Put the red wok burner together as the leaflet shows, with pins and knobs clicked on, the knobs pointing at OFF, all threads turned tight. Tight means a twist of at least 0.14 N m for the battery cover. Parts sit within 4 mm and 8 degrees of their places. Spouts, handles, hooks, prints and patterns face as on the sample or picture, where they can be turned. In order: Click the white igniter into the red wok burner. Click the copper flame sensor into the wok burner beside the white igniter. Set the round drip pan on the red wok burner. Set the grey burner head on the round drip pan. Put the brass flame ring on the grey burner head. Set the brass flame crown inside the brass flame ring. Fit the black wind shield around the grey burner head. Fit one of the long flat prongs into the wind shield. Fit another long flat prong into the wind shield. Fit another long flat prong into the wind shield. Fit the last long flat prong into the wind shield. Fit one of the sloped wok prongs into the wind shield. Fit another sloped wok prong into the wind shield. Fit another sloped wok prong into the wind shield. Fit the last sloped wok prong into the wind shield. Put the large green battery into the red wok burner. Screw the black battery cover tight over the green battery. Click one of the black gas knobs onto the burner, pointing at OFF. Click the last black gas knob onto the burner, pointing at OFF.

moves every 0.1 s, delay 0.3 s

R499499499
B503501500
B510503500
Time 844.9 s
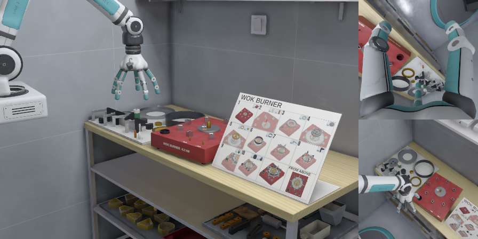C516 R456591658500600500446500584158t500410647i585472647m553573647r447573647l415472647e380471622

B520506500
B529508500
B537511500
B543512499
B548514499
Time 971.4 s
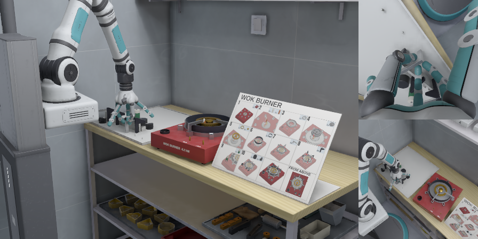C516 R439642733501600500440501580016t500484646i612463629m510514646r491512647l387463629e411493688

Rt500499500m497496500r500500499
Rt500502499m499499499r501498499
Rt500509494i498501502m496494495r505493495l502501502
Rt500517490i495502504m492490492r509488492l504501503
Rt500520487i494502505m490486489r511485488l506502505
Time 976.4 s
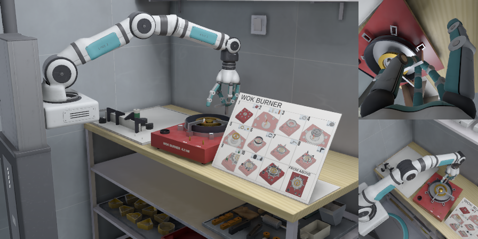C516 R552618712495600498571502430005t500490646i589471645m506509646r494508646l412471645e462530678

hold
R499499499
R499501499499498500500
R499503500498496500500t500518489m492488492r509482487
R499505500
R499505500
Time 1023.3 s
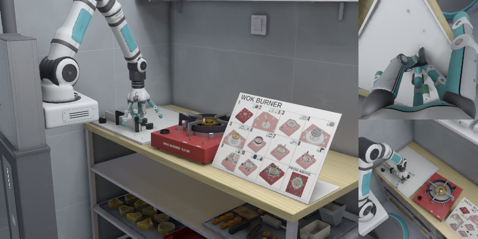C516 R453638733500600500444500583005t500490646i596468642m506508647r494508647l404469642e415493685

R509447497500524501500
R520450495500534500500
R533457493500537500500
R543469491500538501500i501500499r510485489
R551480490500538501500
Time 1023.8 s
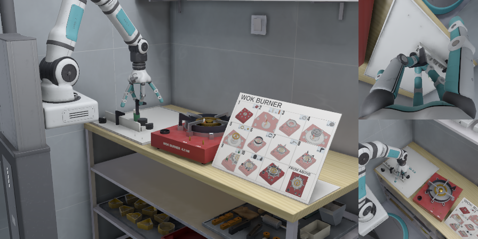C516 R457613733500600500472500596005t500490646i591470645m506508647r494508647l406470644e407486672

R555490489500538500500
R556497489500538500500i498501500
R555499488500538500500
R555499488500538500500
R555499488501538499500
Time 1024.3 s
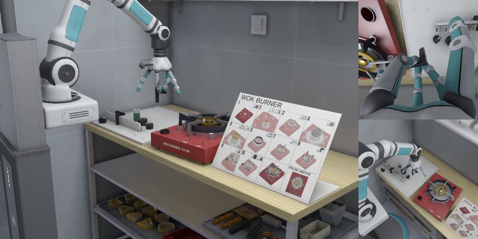C516 R484604728499600501542500591005t500490646i592470644m506508647r494508647l406470644e417489673

R555500488500538499500
R555502489500538500500
R555506489501538500500
R548514490501534500500
R535523492500526500500
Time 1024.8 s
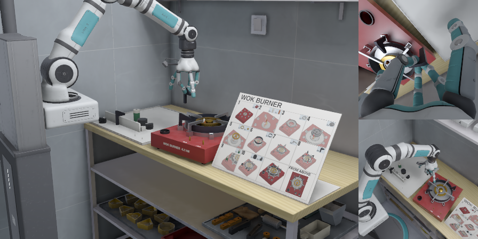C516 R515604722499600502591500541005t500490646i589471644m506508647r494508647l406470644e434499676

R520526495500517500500i500500501m490484489
R508522498
R500514499
R498506499
hold
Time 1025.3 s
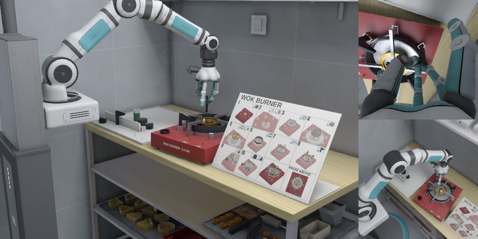C516 R531615719499600502600501501005t500490646i590471645m506508647r494508647l406470644e447510678

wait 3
R499500499
R499502499500500499500
R499504499
R500504499
R500504499
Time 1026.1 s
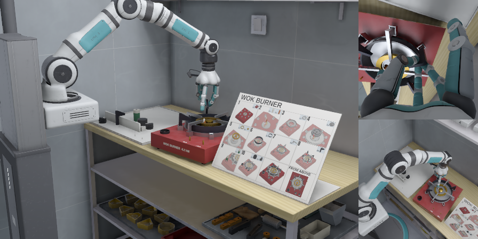C516 R531618719499600502600501501005t500490646i590471645m506508647r494508647l406470644e448511678

R500504499
R499504499
R499505499
R499505499
R499505499
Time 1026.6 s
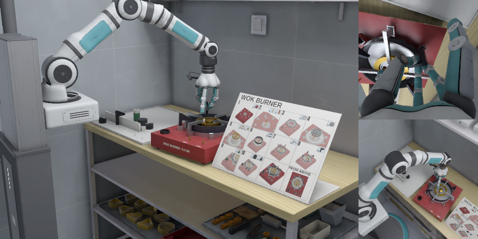C516 R531621719500600502600500501005t500490646i590471645m506508647r494508647l406470644e449512679

R500504499
R500504499
R499504499
hold
hold
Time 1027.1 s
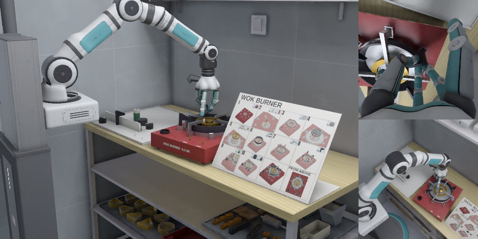C516 R531624719500600502600500501005t500490646i590471645m506508647r494508647l406470644e450513679

hold
Rt500514492m493488492r507489493
Rt500504498m498496498r502497498
Rt500499500m500501500r500501500
Rr500501500
Rt500499499m501501499r500500499
Rr500500499
Rt500497499m502502499r498502499
Rt500493500i509497495m504505500r496505500l493498495
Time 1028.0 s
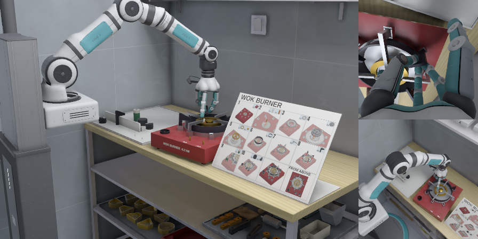C516 R531625719500600502600500501009t500488647i590471645m507510648r493510647l406470644e450514679

R500499499t500493500i513496492l489496493
Rt500497500i517494489l489496492
Ri513496491l489496492
Ri511496491l495498496
Rl494498495
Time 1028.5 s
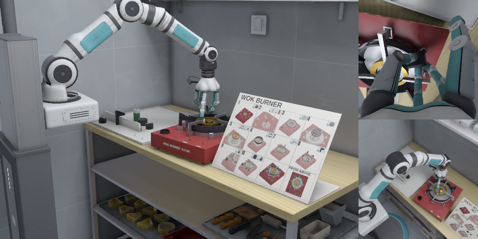C516 R531625719500600502600500501020t500481646i598468640m510514647r490514647l399467639e450514679

Ri505499496
R499497499l496499496
R499490499l496499496
R498481500
R492472503500501500500
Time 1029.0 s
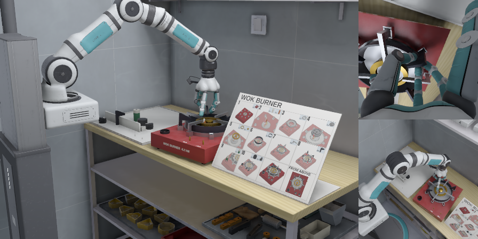C516 R531625719500600502600500501021t500481646i612464630m511515647r489515647l391464633e450513679

R483469507500503500500
R465476515500507500500
R450486521499511500500
R442493525499513501500
R441497526500513501500
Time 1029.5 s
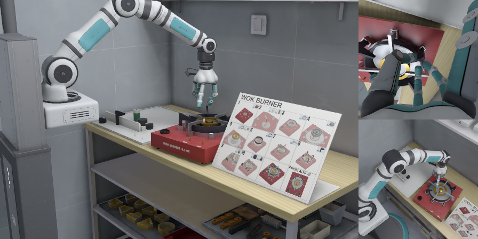C516 R526613721500600502600500498021t500482646i613464629m511515647r489515647l391464632e442505678

R441499525500513501500
R442499525500514500500
R442499525500514501500
R441499525500513501500
R442499525500513501500
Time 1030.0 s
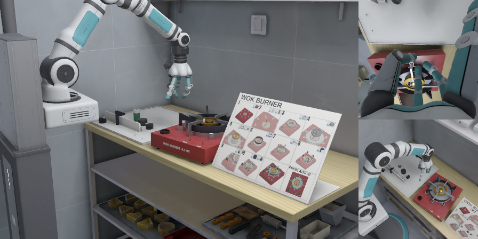C516 R495611735500600501596500474021t500482646i613464629m511515647r489515647l391464632e425495681

R442499525500513501500
R442499525500514501500
R441500525500514501500
R442502525501513501500
R443506524501513500500
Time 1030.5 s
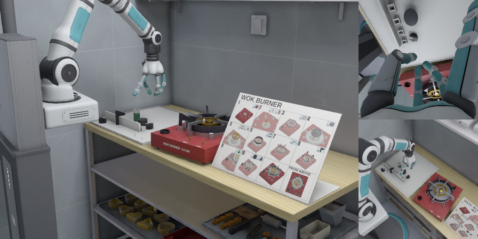C516 R463611750500600500587500451021t500482646i613464629m511515647r489515647l391464632e411490683

R447516522500513500500
R455527519500513501500
R470534513500511501500
R483535507500508501500
R492528502501505501500
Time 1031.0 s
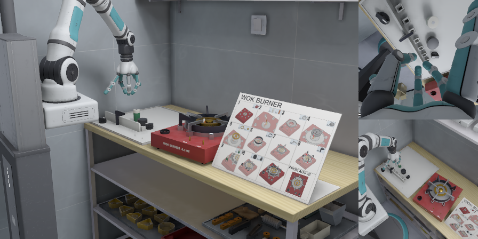C516 R433616763501600500572499431021t500482646i613464629m511515647r489515647l391464632e403492690

R497519499
R499508498
R500502499
hold
hold
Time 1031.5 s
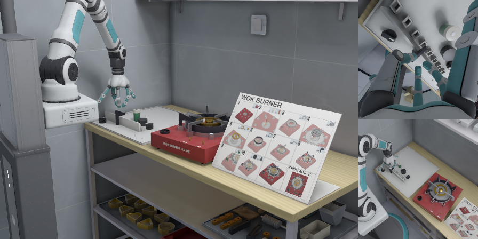C516 R426631766500600500564500423021t500482646i613464629m511515647r489515647l391464632e404496698

R500504498
R500509498
R500513498
R500515499
R500514499
R500510499
